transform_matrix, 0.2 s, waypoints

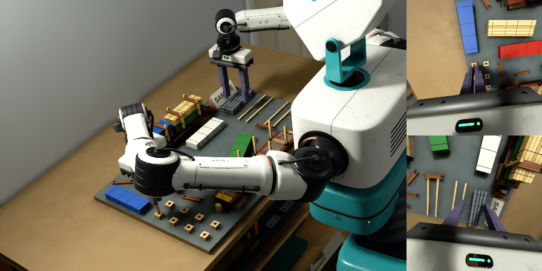R 571 -253 66, 0 0 -100, 100 3 0, 59. L 497 259 85, 0 0 -100, -6 -100 0, 5. Base. Camera -486 1152 1203, 53 -61 -58, -81 -56 -15
right matrix: -0.031 1.000 0.000 0.571 1.000 0.031 0.002 -0.253 0.002 0.000 -1.000 0.066; gripper: 0.059
left matrix: 0.998 -0.064 0.001 0.497 -0.064 -0.998 0.002 0.259 0.001 -0.002 -1.000 0.085; gripper: 0.005
base: 0.000 0.000 0.000

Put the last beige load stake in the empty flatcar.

right matrix: -0.031 1.000 0.001 0.574 1.000 0.031 0.002 -0.257 0.002 0.001 -1.000 0.078
left matrix: 0.998 -0.060 0.008 0.497 -0.060 -0.998 -0.002 0.259 0.008 0.001 -1.000 0.110; gripper: 0.000
